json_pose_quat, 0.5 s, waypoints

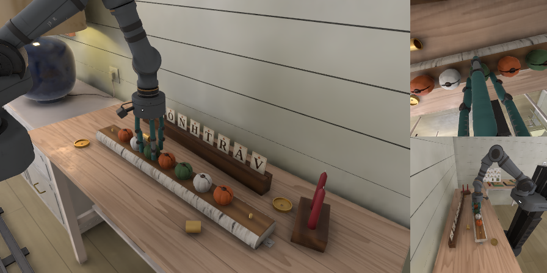R 495 -23 69, -1 1 -100, 50 -86 -1, 59. Base. Camera 21 -674 570, 66 58 -49, 67 -74 3
{"arm": {"position": [0.495, -0.023, 0.069], "rotation": [0.005, -0.965, -0.261, 0.002], "gripper": 0.059}, "base": [0.000, 0.000, 0.000]}

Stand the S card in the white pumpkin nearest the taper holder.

{"arm": {"position": [0.497, -0.022, 0.097], "rotation": [0.009, -0.970, -0.244, 0.002], "gripper": 0.066}}
